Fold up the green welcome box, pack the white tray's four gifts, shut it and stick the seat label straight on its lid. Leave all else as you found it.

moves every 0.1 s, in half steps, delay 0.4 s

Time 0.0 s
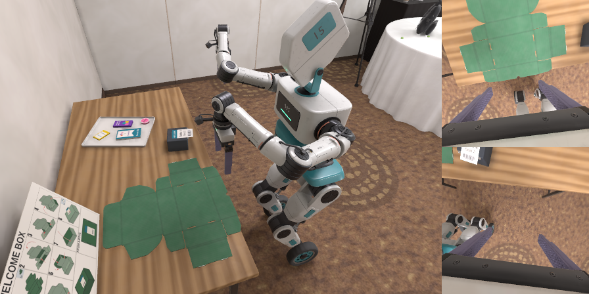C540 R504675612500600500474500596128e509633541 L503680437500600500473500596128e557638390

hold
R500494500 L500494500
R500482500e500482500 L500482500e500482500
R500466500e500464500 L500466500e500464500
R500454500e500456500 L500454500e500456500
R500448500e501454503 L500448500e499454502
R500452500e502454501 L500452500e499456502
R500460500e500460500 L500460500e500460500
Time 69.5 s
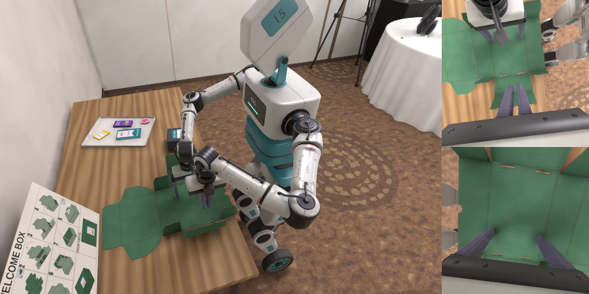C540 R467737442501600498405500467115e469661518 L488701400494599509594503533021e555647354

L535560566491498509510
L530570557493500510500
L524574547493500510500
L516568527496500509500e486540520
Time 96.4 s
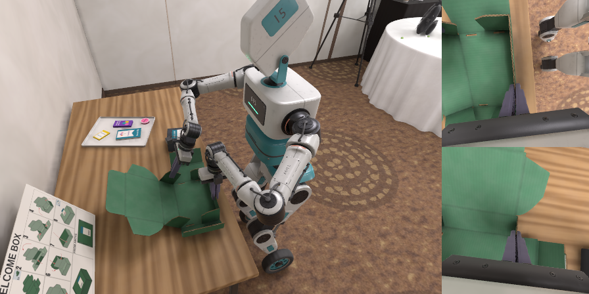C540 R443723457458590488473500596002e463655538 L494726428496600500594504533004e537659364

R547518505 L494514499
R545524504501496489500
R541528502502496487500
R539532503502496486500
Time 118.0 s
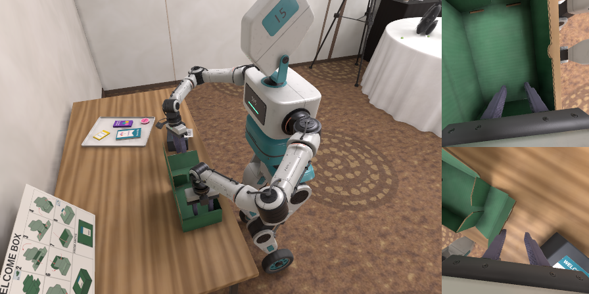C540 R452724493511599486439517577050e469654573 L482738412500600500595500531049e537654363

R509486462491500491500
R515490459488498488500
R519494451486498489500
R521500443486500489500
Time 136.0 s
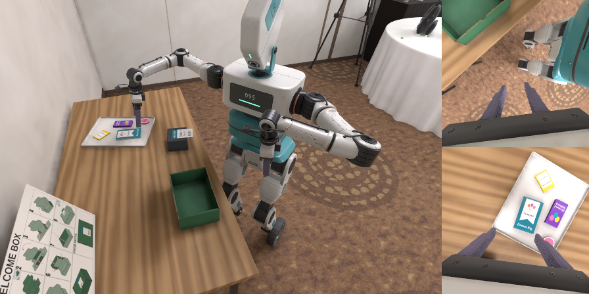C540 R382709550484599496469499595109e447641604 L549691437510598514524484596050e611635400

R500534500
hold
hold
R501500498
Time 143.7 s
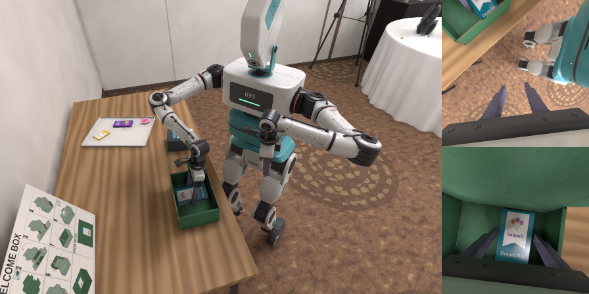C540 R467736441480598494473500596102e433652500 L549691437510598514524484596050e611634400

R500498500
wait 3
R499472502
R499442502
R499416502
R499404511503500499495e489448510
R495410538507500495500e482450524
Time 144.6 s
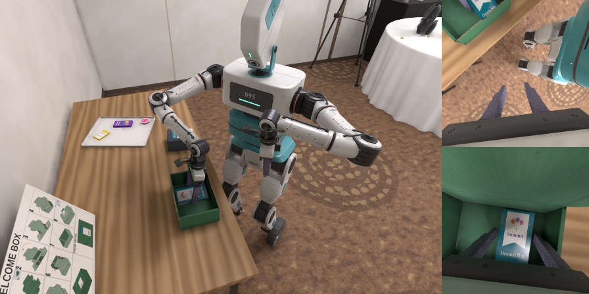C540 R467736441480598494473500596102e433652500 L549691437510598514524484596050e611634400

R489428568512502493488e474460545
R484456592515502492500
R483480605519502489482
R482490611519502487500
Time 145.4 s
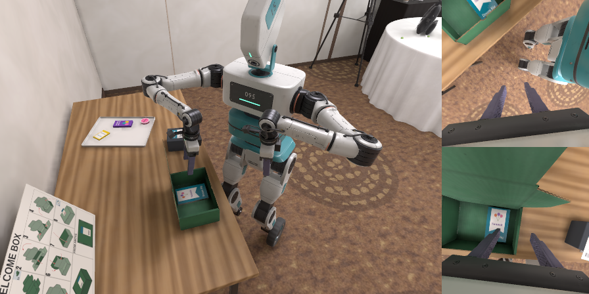C540 R464708461487599504473492596083e424637515 L549691437510598514524484596050e611634400

R437502590
R426504580502504501500
R421504573498504504500
R416504568496502505500
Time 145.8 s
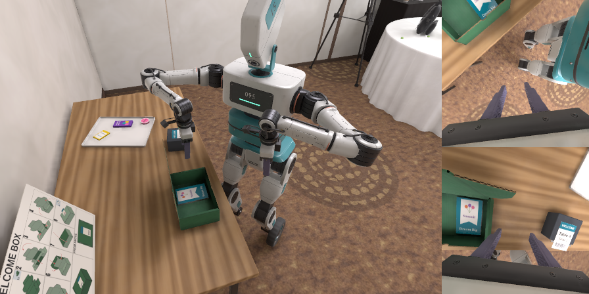C540 R458706485495599516474484595077e419638536 L549691437510598514524484596050e612634400

R416504568496502505500
R416504568497504505500
R416504568497504507500
R416504568495502506500
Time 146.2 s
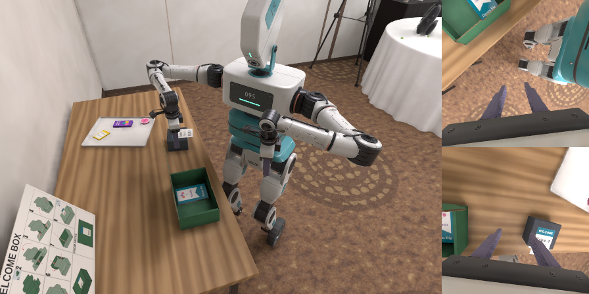C540 R442706503495599516476483596077e421639563 L549691437510598514524484596050e612634400

R416504568496502505500e547506565
R417504567496504505500e541510553 Le498502499
R415502566495504506500e539508543
R414504568495502506500
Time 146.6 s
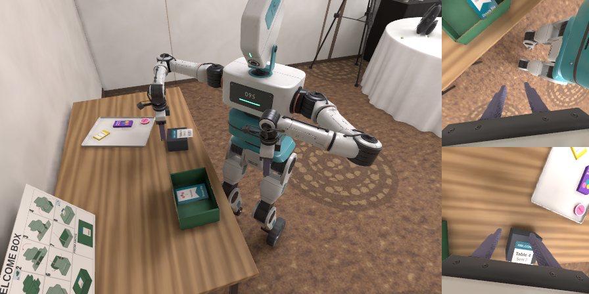C540 R424707518492599513479486597077e430640585 L549691437510598514524484596050e612634400

R417506571497502505500
R416504568496504505500
R417502567495504506500
R417502567495502506500e510506507
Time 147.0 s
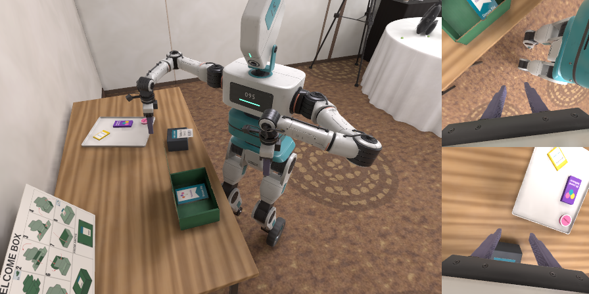C540 R405708533490599508482490598077e440641597 L549691437510599514524484596050e611634400

R415504566495502506500e502508501
R415504566495504506500e495504496
R417504567497504507500e487500489
R415504566497502507500e483498485
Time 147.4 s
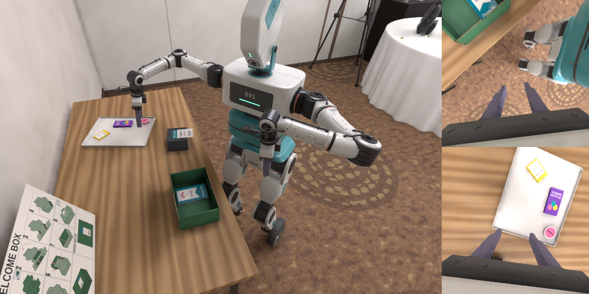C540 R386709549487599505484493599077e445641602 L549691437510598514524484596050e611634400

R415508566495502506500e475498477
R422522560496504505500e471498468
R434542550497504505500e468500465
R459554529
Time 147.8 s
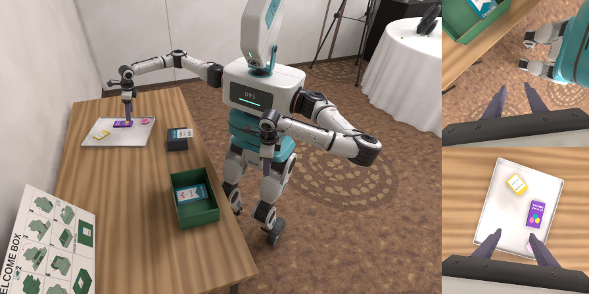C540 R368710564483599501487497599077e444642601 L549691437510599514524484596050e611634400

R485556508
R496536498
R499512497
hold
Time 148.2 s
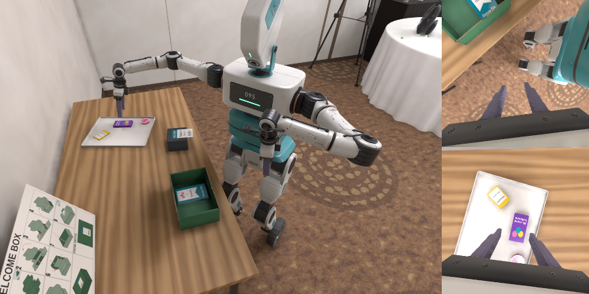C540 R351715578481598498489500599077e437641595 L549691437510599514524484596050e611634400

hold
R500510500500502500500
R499522502500504500500
R497530501500504500500
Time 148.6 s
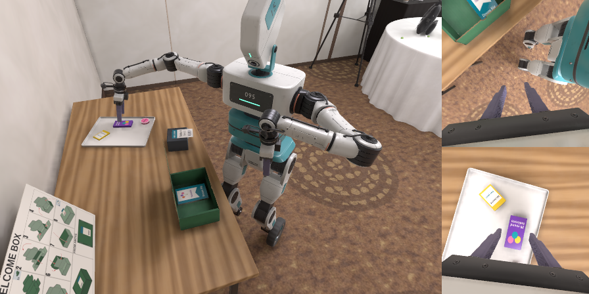C540 R349723579480598498489500599077e436642592 L549691437510598514524484596050e611634400

R498536499500506500500
R498538499499506502500
R499536502499506502500
R499530502
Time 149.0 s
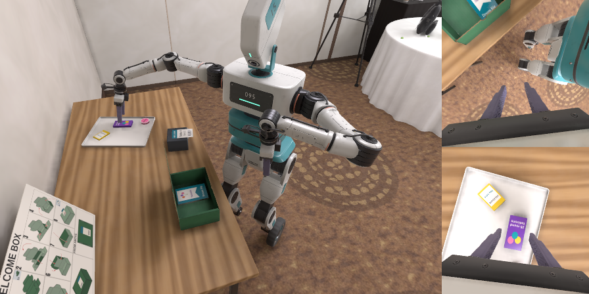C540 R349725580479598498491500600077e435642592 L549691437510598514524484596050e611634400

R500524500
R500514500
hold
hold
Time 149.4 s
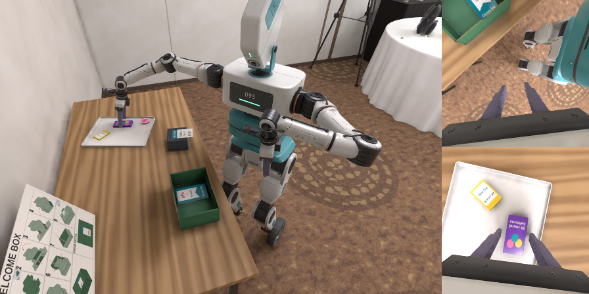C540 R349734580479598499495500600077e433642589 L549691437510599514524484596050e611634400

R500500500501500498461
hold
R500500500500500500500
hold
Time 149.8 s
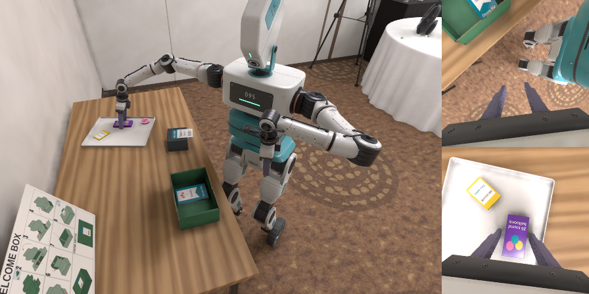C540 R349737580479598499495500600077e432642588 L549691437510598514524484596050e611634400

hold
hold
hold
hold
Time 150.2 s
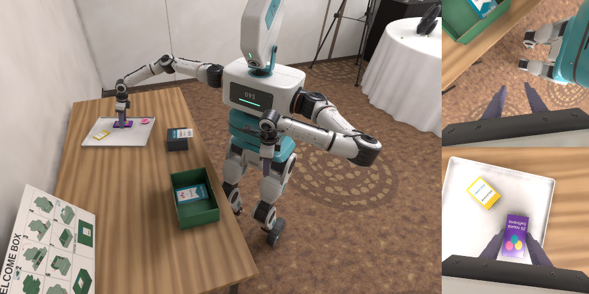C540 R349737580479598499495500600057e432642587 L549691437510598514524484596050e611634400

R500472500
R501440498
R507416495
R518406486501498498500
R540422468502498496500e531506533
R563446448504498495500
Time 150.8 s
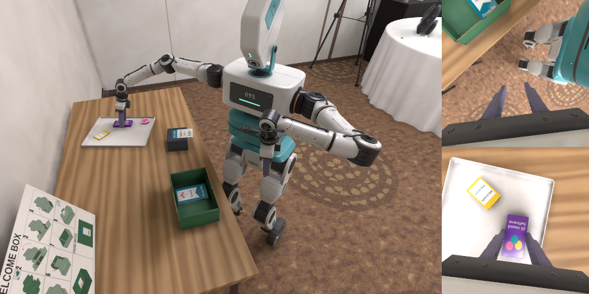C540 R349735580479598499495500600056e433642589 L549691437510598514524484596050e611634400

R578472435504496495500
R586488432505496494500
R587496429503496493500
R588498427503494493500
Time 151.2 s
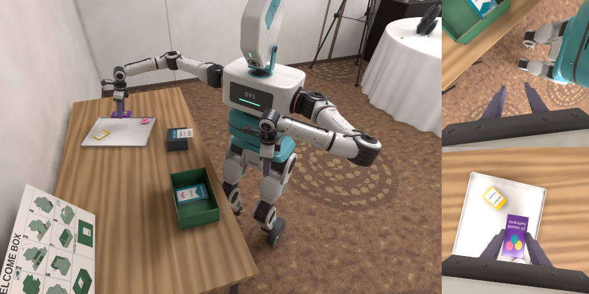C540 R353716576480598500494499600056e439642596 L549691437510598514524484596050e611634400

R590498428503494493500
R587496429505496494500e497502496
R587496429506496492500e487504489
R588498427504496491500e481498484
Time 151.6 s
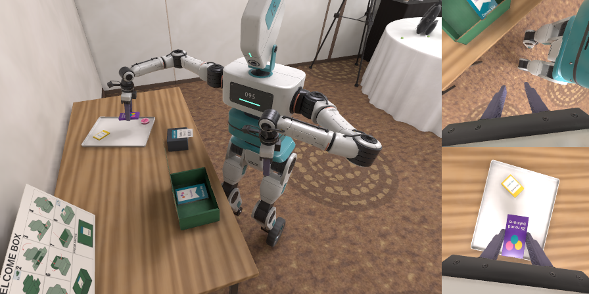C540 R371711562482598503492495600056e445642602 L549691437510598514524484596050e611634400

R590498428504496491500e475498477
R590496428505496494500e470500470
R587496429505494494500
R587496429503494493500
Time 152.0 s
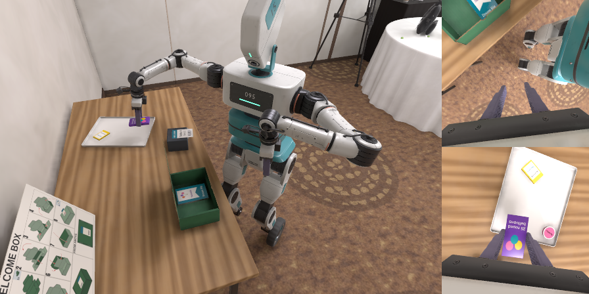C540 R390710546485599507488491599056e444641602 L549691437510598514524484596050e611634400

R587496429503496493500
R587496429505496494500
R587496431505496494500
R586494432505496494500
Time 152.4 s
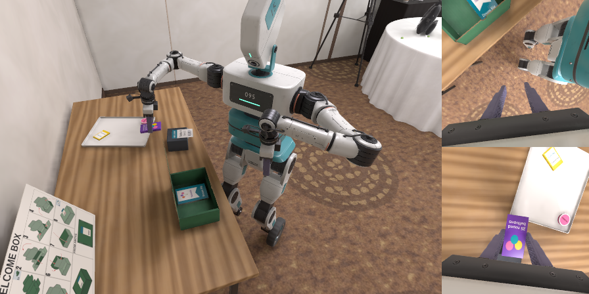C540 R409709530488599510485488598056e438641595 L549691437510598514524484596050e611634400

R587494431505496494500e458490398 Le500502500
R585496430505496494500
R583494429503496493500
R581496428503496495500
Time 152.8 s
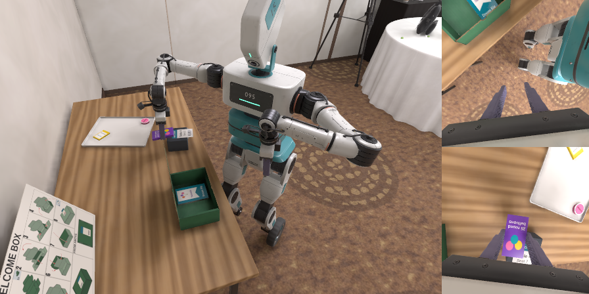C540 R428708515491599514481485597056e427640580 L549691437510599514524484596050e611634400

R574498420502496496500e494490379
R565500411498496499500
R548502401493498501500
R533506394489498504500
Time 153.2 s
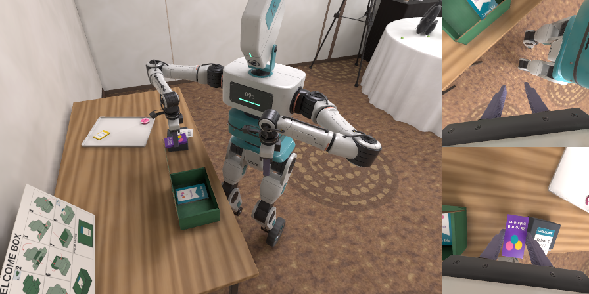C540 R447707499495598518477481596056e419638555 L549691437510598514524484596050e611634400

R523510391488498506500
R520510390486498506500
R518510389485496508500
R516510388485496508500
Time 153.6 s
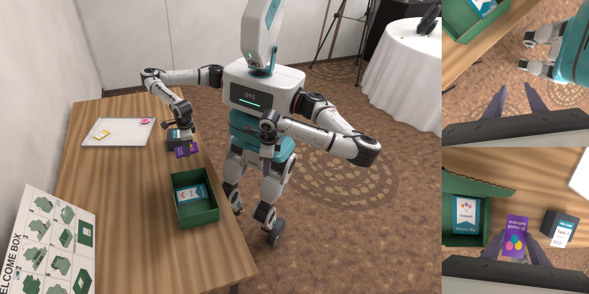C540 R461706480494598518475481595056e420637528 L549691437510598514524484596050e611635400

R517510386486498506500
R516510388486498506500e549496430
R516510388485498508500
R517508391485498508500
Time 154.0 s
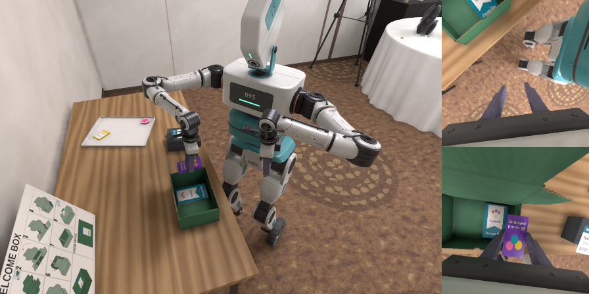C540 R466708455489599510474488596056e427638508 L549691437510599514524484596050e611635400

R514508407488496507500
R508504428490498506500
R501502461
hold
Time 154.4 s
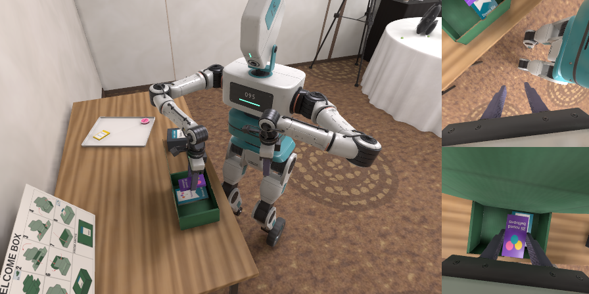C540 R471711431484599501473495596056e439638492 L549691437510599514524484596050e611634400

hold
hold
R498500499
hold
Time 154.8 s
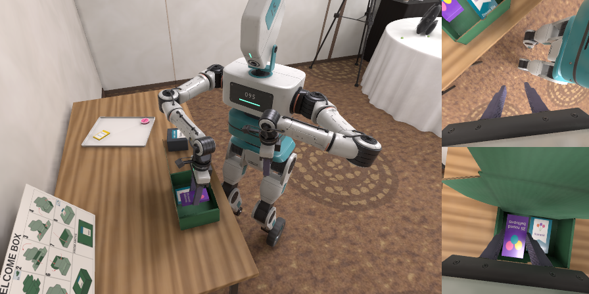C540 R474712415480598495473499596056e448639483 L549691437510598514524484596050e611634400

R500522500
R498562499
R498590499
R498596499e507544499
R500580500498498499500
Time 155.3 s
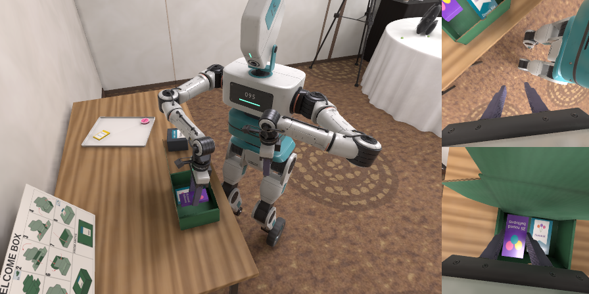C540 R473712415480598494472500596056e448639483 L549691437510598514524484596050e611634400

R500550500
R500524500500500500514
R500508500500500500512
hold
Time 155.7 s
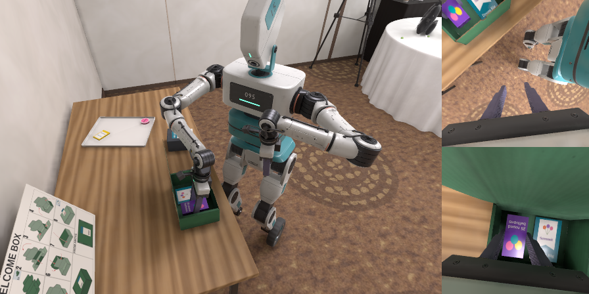C540 R473729415480598495472500596056e449648482 L549691437510598514524484596050e611635400

hold
hold
hold
hold
